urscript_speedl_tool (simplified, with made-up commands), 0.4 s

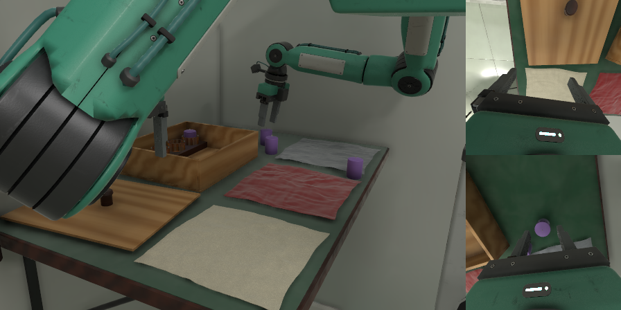R 112 291 1258, -14 98 11, 62 0 79, 56. L -163 219 653, 0 100 0, 56 0 83, 110. Base. Camera 371, 0 31 95, 100 -1 0

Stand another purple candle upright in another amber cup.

right: speedl(in_tool([-0.008, -0.001, 0.066, 0.00, 0.00, 0.00]), a=5)
right: rq_move(125)
left: speedl(in_tool([0.000, 0.000, 0.000, 0.00, 0.00, 0.00]), a=5)
left: rq_move(0)
set_base([0.000, 0.000, 0.000])
